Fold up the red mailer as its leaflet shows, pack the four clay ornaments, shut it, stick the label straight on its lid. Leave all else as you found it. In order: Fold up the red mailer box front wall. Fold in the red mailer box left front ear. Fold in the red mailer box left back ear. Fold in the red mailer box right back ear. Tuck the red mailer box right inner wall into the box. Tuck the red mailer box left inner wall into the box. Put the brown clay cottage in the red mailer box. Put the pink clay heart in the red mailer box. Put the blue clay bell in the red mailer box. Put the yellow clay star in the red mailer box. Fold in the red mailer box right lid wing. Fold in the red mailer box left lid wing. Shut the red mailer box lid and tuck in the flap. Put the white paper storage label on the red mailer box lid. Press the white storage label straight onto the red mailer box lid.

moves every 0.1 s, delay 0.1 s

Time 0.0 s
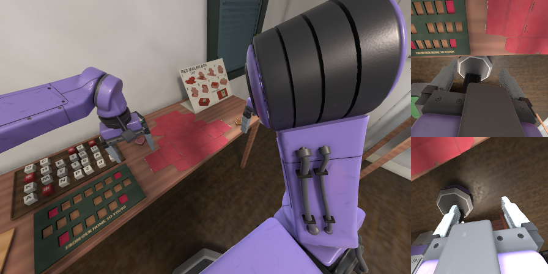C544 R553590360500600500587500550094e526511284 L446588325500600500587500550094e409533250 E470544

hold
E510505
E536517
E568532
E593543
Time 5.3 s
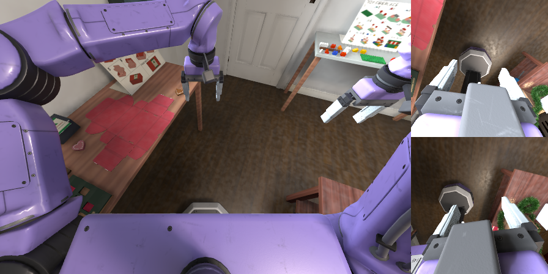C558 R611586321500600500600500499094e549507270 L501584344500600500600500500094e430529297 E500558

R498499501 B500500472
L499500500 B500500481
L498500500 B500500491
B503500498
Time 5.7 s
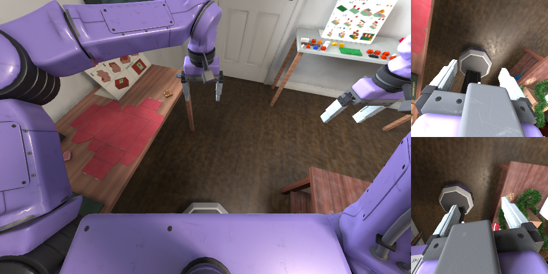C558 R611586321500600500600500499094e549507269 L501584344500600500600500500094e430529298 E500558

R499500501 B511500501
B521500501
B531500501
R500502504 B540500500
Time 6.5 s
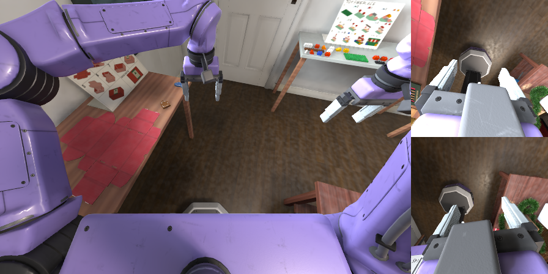C558 R611586321500600500600500499094e549507266 L501584345500600500600500500094e431529295 E500558

B568500501
B569500500
B569500500
B568500500
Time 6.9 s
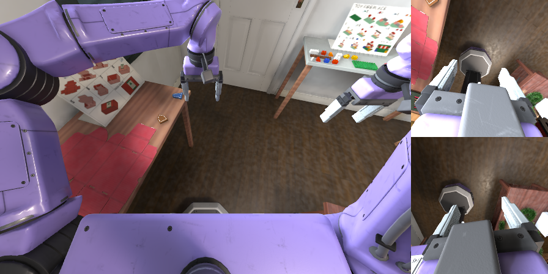C558 R611586321500600500600500499094e549507265 L501584344500600500600500500094e431529294 E500558

B565500501
B560500501
B554500500
B547500500
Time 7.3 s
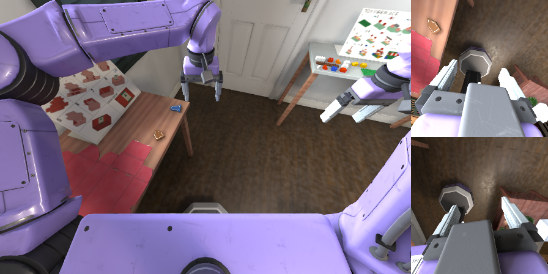C558 R611586321500600500600500499094e549507266 L501585344500600500600500500094e431529294 E500558

B539500500
B530500500
B521500500
B511500500
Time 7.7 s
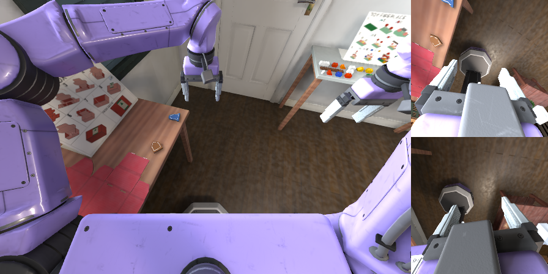C558 R611586321500600500600500499094e549507267 L501585344500600500600500500094e431529296 E500558

B503500503
B499500508
B499500517
B500500525
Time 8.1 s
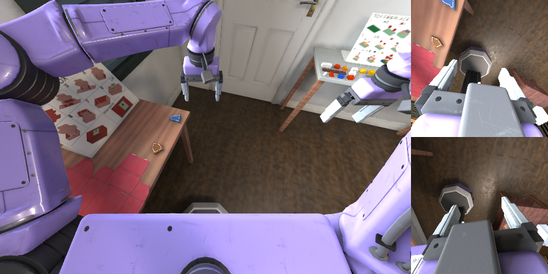C558 R611586321500600500600500499094e549507269 L501584344500600500600500500094e431529299 E500558

L498501502 B500500534
R499500502 B500500541
B500500549
B500500555
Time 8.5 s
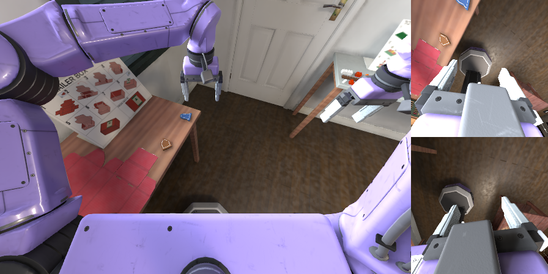C558 R611586321500600500600500499094e550507268 L500584344500600500600500500094e432529299 E500558

R499500500 L499499499 B500500561
L499500500 B500500566
R499500501 B500500572
B500500576
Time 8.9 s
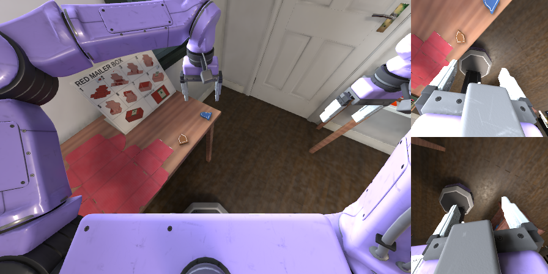C558 R611586321500600500600500499094e551507268 L500584344500600500600500500094e432529300 E500558

B500500579
L499500499 B500500581
B500500583
R499500500 B500500584
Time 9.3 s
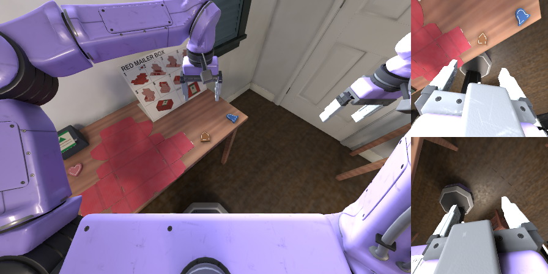C558 R611586321500600500600500499094e551507268 L500584344500600500600500500094e433529300 E500558

B500500585
B500500584
B500500582
R500499499 B500500579
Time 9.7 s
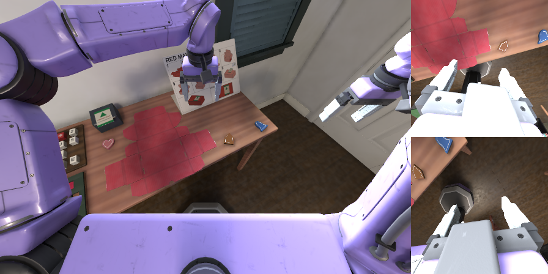C558 R611586322500600500600500499094e551507268 L500584344500600500600500500094e433529300 E500558

B500500576
B500500572
B500500567
B500500561
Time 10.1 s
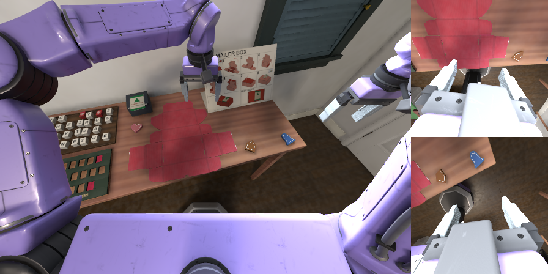C558 R611586321500600500600500499094e551507268 L500584344500600500600500500094e432529300 E500558

R501500499 B500500555
L501499500 B500500548
B500500541
B500500533
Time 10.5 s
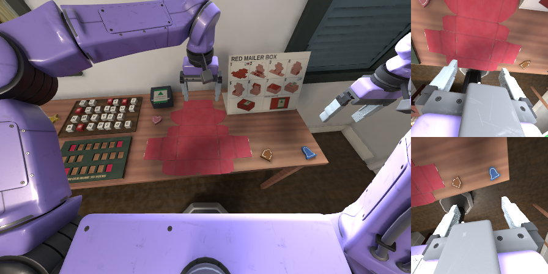C558 R611586321500600500600500499094e550507268 L500584344500600500600500500094e431529299 E500558

R501500499 L501500500 B500500525
B500500517
R502500499 L502500500 B500500509
hold
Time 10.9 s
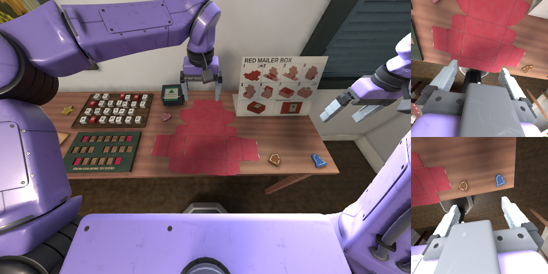C558 R611586321500600500600500499094e550507269 L500584344500600500600500500094e431529298 E500558

hold
hold
hold
hold
hold
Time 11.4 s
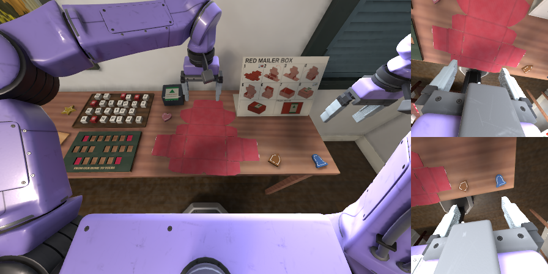C558 R611586321500600500600500499094e550507269 L501584344500600500600500500094e431529298 E500558

L501501501501500500500
L501502502502499500500
L503505505505498501500
L504507508508497501500
L507510511511496501500
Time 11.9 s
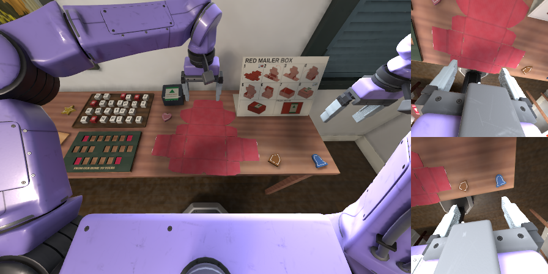C558 R611586321500600500600500499094e550507269 L501585345500600502600500501094e431529298 E500558

L510511513514495501500
L513513516517495500500e506497499
L517514518520495498500e507496498
L522514519522496495500e508496498
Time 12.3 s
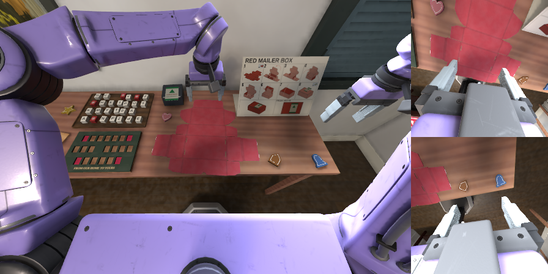C558 R611586321500600500600500499094e550507269 L504588349498599516600501506094e432529298 E500558

L527513519524497493500e508497499
L533511519526499490500e509498499
L539510517527503487500e510498500
L547509513527507483500e510498499
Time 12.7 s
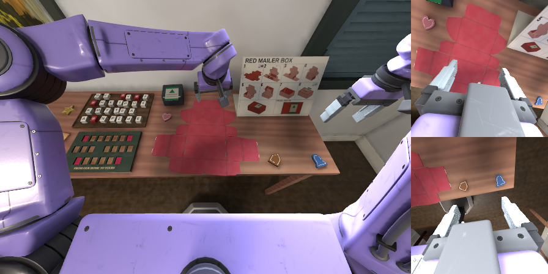C558 R611586321500600500600500499094e550507269 L512593355503591540599493509094e435528298 E500558

L554508507527513480500e511498499
L561508498525521479500e512499500
L565509485522529479500e512499500
L565513471516536481500e512500501
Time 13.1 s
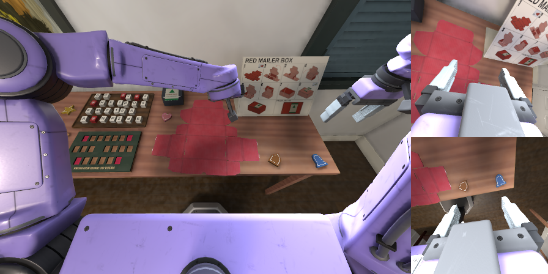C558 R611586321500600500600500499094e550507269 L528596359525573564596473493094e439527298 E500558

L560518455510541484500e510501501
L550525442502543487500e508502501
L536530433494541492500e505503502
L521534431486537497500e502503502
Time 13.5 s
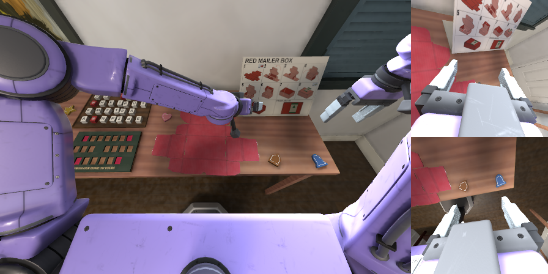C558 R611586321500600500600500499094e550507269 L547600348563555555578459452094e443528298 E500558

L506534434481531502500e499504503
L494533441478524507500e497504503
L483532451476517511500e495504503
L475530461477510515500e493504503
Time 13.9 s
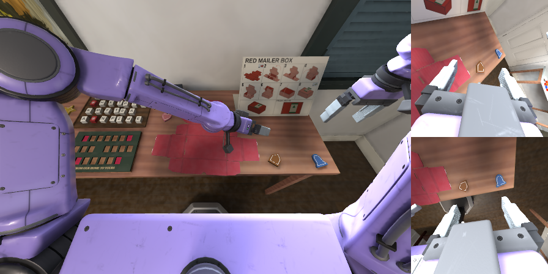C558 R611586321500600500600500499094e550507269 L552611327578560519556448435094e444528299 E500558

L469528471479504518500e492504503
L464527481482500521500e492504503
L460526490485495524500e493504503
L457525498488492525500e493504503
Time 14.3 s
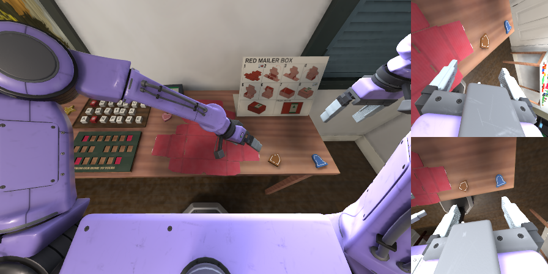C558 R611586321500600500600500499094e550507269 L544620316566575497561444444094e442530300 E500558

L456523506493489525500e493504503
L455521513497486525500e493504502
L456517519501484524500e494504502
L457514524504483522500e494504502
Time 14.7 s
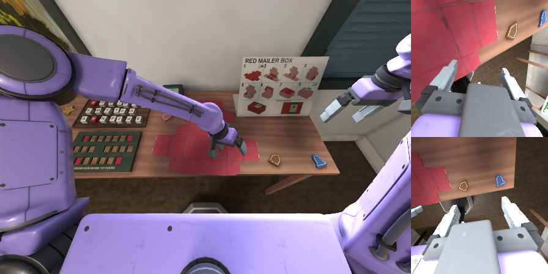C558 R611586321500600500600500499094e550507269 L530628316545589494579457456094e439531300 E500558

L460510527506483520500e495503502
L463507528508483518500e496503501
L466504528509483516500e496502501
L470501528510484513500e496502501
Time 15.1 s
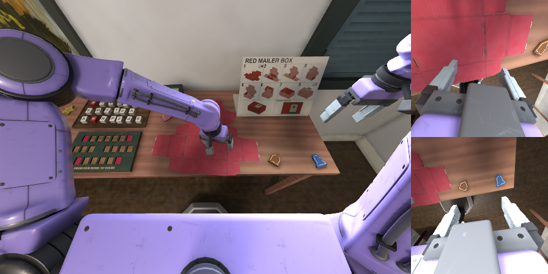C558 R611586321500600500600500499094e550507269 L517632323523597504593479471094e437532301 E500558

L474499526511485511500e497501501
L478498523510487508500e497501500
L482497519509490507500e498501500
L486497516508492505500e498500500
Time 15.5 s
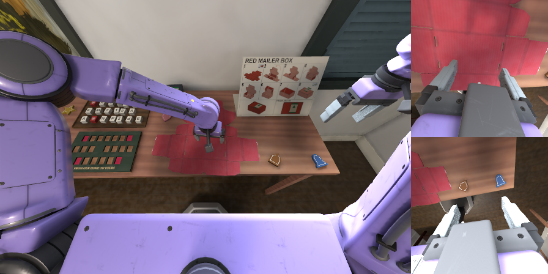C558 R611586321500600500600500499094e550507269 L508632332508598518599494486094e436533301 E500558

L490497512506494504500e499500500
L494498508504496502500
hold
hold
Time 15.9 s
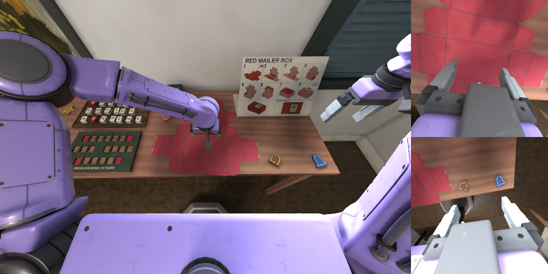C558 R611586321500600500600500499094e550507269 L504631336502597525600500493094e435533301 E500558

hold
hold
R482521490502502513460 L500520499
R464543481504504527460 L499540499500500500460e511519512
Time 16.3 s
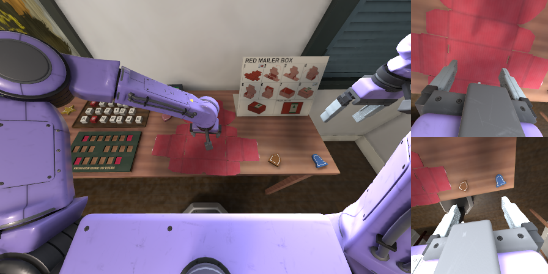C558 R611586321500600500600500499091e550507269 L504631337502597526600500494094e436533301 E500558

R449560474506506538472e544491493 L499557499500500500460e516528516
R444565472506507542500e544499508 L500559499500500500461e517531516
R443564471507507543500e551507518 L500547500
R443563470507507543500e566515523 L500531500
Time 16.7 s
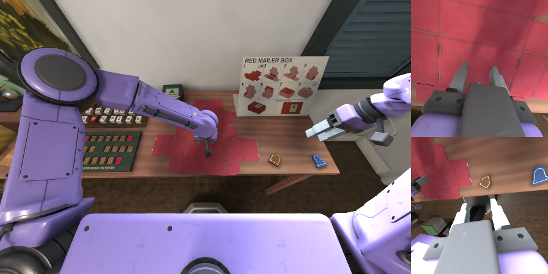C558 R595604313462592507592539495048e560505268 L504648337501597526600500494050e440540306 E500558

R444562470507507543500e585526524 L500517500
R445561470507508543500e599542524 L500510499
R447560470507508543500e606564524 L501506499
R448559470507508543500e606587520 L500504499
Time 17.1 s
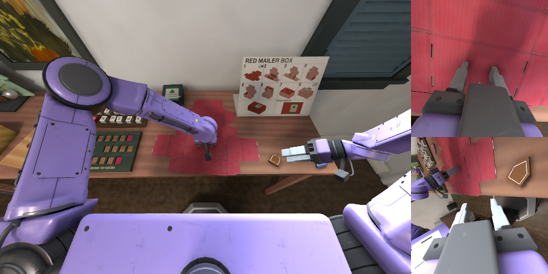C558 R578625304424563518563578494048e585512276 L504654337502597526600500494050e442545308 E500558

R451556471506507541500 L500504494500499500500
R454553473506507539500 L499504488
R460551477505506532500 L499504483499498500500
R466549482504506524500e539606486 L498504481
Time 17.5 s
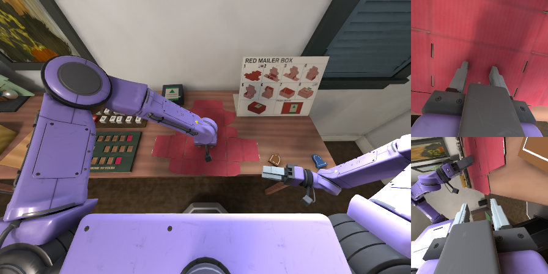C558 R561643295406521526521598497048e617542280 L504654335502596527600500495050e443544307 E500558

R471548487503505517500e518591491 L498504481499498500500e503498499
R479537492502503511500e505565496 L497504480
R488523495 L497504478499498500500
L498504476499498500500
